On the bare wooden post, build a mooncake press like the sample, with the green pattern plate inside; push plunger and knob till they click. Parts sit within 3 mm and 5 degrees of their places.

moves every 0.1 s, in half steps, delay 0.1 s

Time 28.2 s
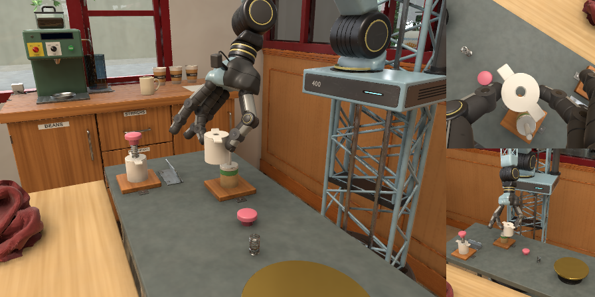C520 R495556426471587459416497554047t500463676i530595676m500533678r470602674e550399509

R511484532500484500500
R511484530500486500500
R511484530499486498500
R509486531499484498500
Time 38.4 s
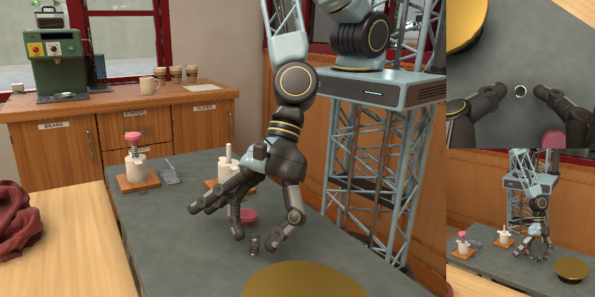C520 R512589381471586458415497553037t500469676i530622660m500529678r470624657e522434475

R501508502t500505500m500495500
Rt500505500m500495500
Rt500505500m500495500
R500500500t500505500m500495500
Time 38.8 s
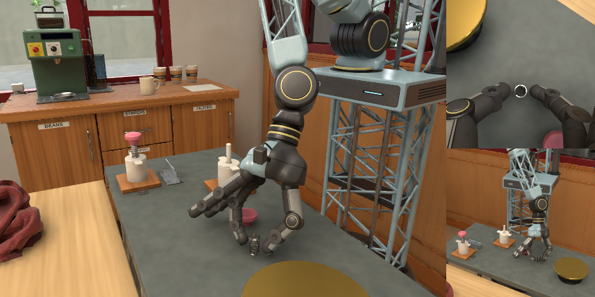C520 R512590381471586458415497553025t500474676i530622660m500523678r470624657e522434475

Rt500505500m500495500
Rt500505500m500495500
Rt500505500m500495500
Rt500501500m500499500
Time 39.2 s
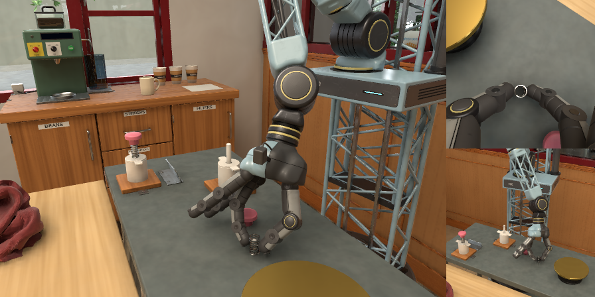C520 R512590381471586458415497553016t500479676i530622660m500518678r470624657e522435475

Rt500503499i500502498m500494498r500499500
Rt500506497i500498502m500489495r500496504
Rt500508496i500494505m500487494r500493506
Rt500508497i500492506m500488495r500492506
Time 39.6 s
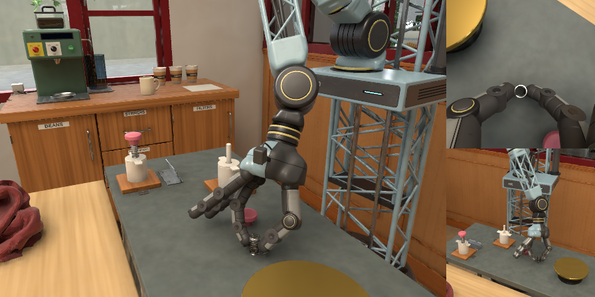C520 R512590381471586458415497553013t500480675i530619662m500517677r470621660e522435475

Rt500509497i500492506m500488495r500492506
R498498501i500494504r500492506
R498482507501502502500i500498501r500492505
R498464518m500487496r500492505
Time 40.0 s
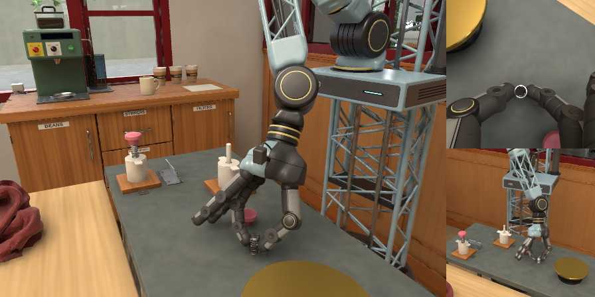C520 R512589382471586459416497554013t500480675i530605672m500517677r470610668e523433475

R494450544498504501500i500503498r500492505
R487446572499508498500r500492505
R482446593499510498500i500504497m500487495r500492504
R483446597500512500500
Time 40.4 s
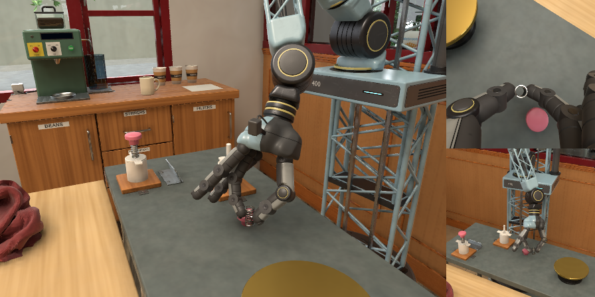C520 R510578395469586459418497558013t500480675i530605672m500517678r470600674e527421487

R484446599500512500500
R485446601502512499500r500497501
R483448601502510499500
R483448601502510499500e556444576
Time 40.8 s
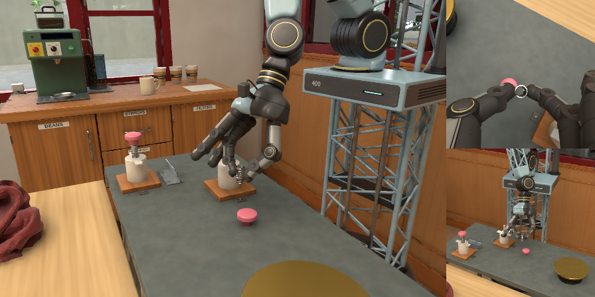C520 R506566416465586462423497564013t500480675i530602674m500517678r470596676e536408503

R483448601502512499500e564446573
R483450597500512500500e571448562
R486462586500510500500e564458550
R487476572502508499500e548472540
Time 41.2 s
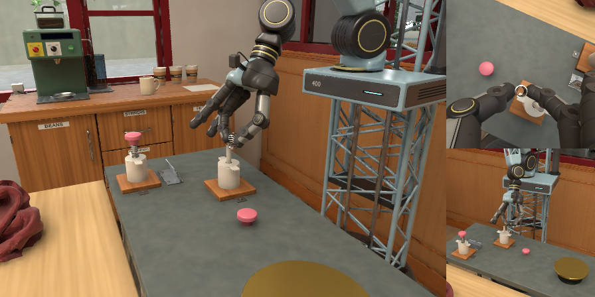C520 R503556437462586465429497570013t500480675i530602674m500517678r470595676e550398517

R490494550e517488526
R495508527e492502513
R498512511500502500500e487506505
R499506503e496504499
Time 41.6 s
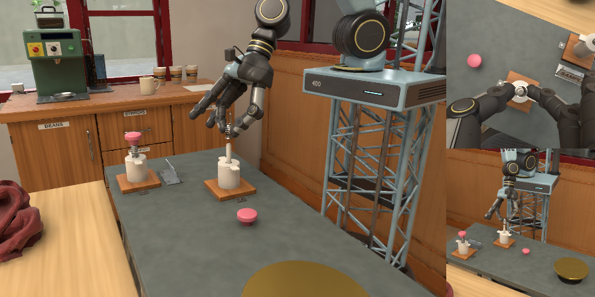C520 R501557444462586466430497572013t500480675i530602674m500517678r470595676e550397521

Re501500497
hold
hold
R501504502
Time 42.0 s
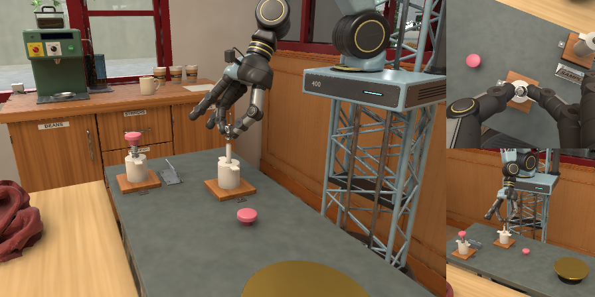C520 R501557444462586466431497572013t500480675i530602674m500517678r470595676e551397521

R501508502
R501512502
R500512500
R502512499
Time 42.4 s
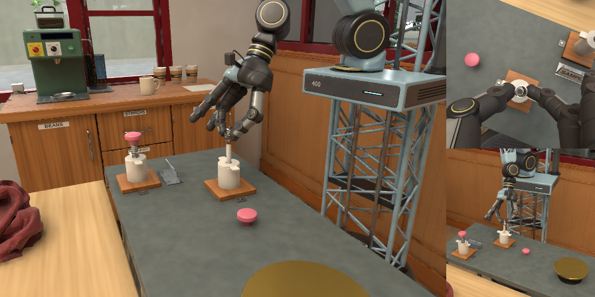C520 R502559444462586466431497572013t500480675i530602674m500517678r470595676e547399522

R500512500
R501512502
R500512500
R500512500
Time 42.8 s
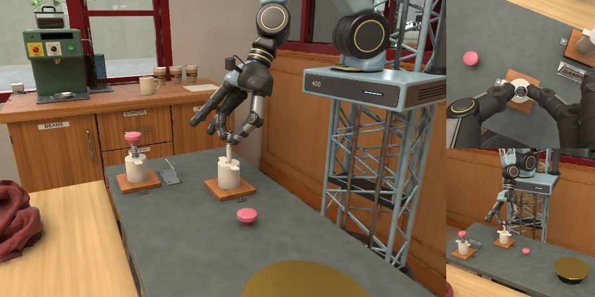C520 R502561444462586466430497572013t500480675i530602674m500517678r470595676e544401522

R500510500
R500510500
R500512500
R500512500
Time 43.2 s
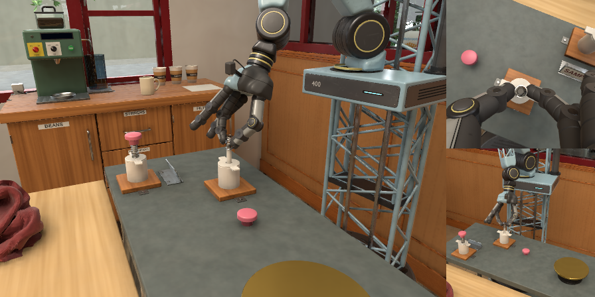C520 R502564444462586466431497572013t500480675i530602674m500517678r470595676e540403522

R500512500
R500512500
R500512500
R500510500
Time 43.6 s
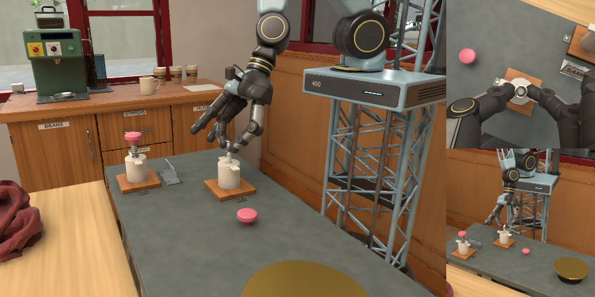C520 R501566444462586466431497572013t500480675i530602674m500517678r470595676e536405522

R501510502
R500512500
R500512500
R500512500
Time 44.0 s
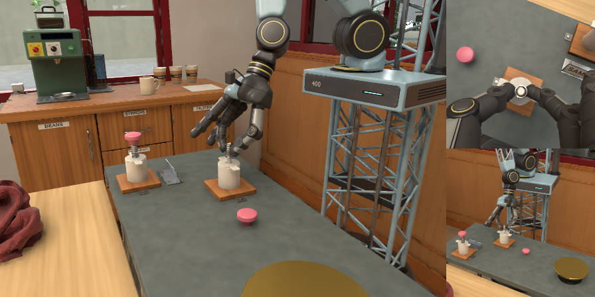C520 R501569444462586466431497572013t500480675i530602674m500517678r470595676e533407522

R500512500
R500512500
R500510500
R502510499
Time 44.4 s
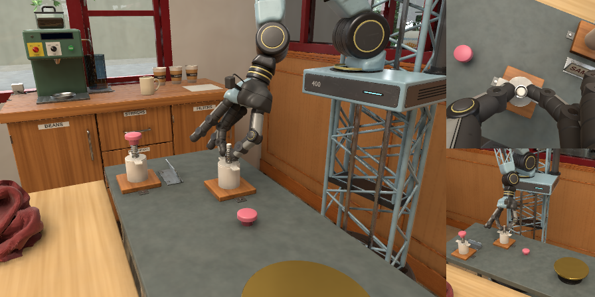C520 R501571444462586466431497572013t500480675i530602674m500517678r470595676e531409522

R500510500
hold
R500498500
hold
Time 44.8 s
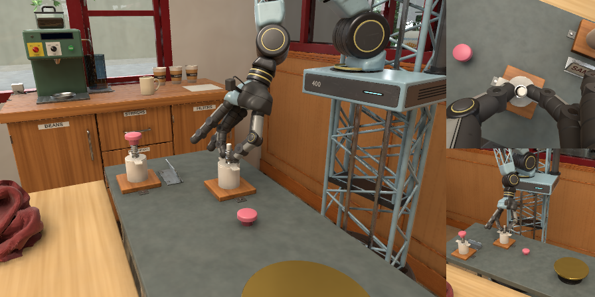C520 R502572444462586466431497572013t500480675i530602674m500517678r470595676e529410522

hold
hold
hold
hold
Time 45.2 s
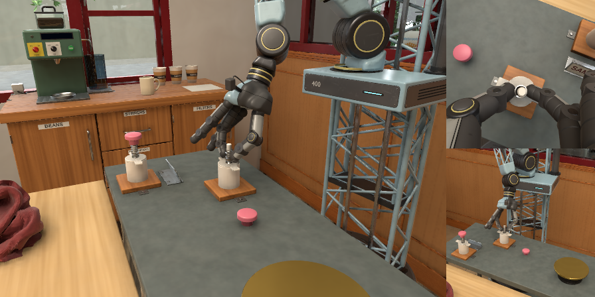C520 R502572444462586466431497572013t500480675i530602674m500517678r470595676e529410521

R501502502t500505499i500504498m500492497
Rt500501500i500501500m500498500
R500502500t500499500m500501500
hold
Rt500499500m500501500
